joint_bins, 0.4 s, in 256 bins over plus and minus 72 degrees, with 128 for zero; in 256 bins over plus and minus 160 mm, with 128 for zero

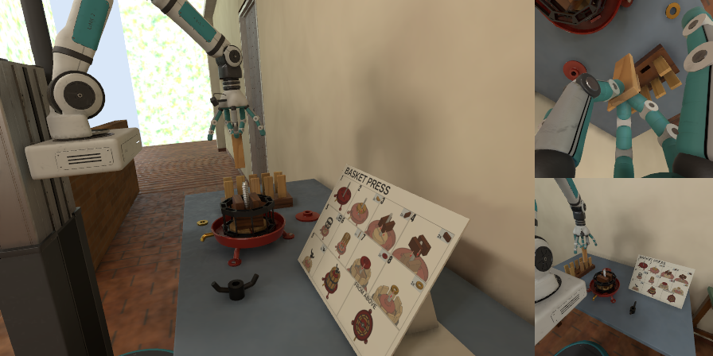R joints -25 16 115 0 48 -57, 482 201 334, 1 1 -100, 13 99 1, 9, tips 0 -13 146, 89 -29 145, 7 10 146, -7 10 146, -89 -29 145. Torso joints 785. Base. Camera 355 -943 470, 19 95 -26, 97 -21 -7

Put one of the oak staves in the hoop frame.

151 112 142 128 130 113 0 128 128 128 128 128 128 128 128 128 128 128 128 128 128 128 128 128 128 128
